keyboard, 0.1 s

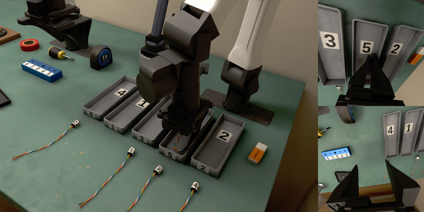R -198 296 619, 1 100 -5, 86 -3 -50, 75. L 105 431 462, 12 99 -9, 84 -15 -53, 12. Camera 450, 3 62 78, 100 -4 0

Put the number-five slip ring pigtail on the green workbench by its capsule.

L> x3
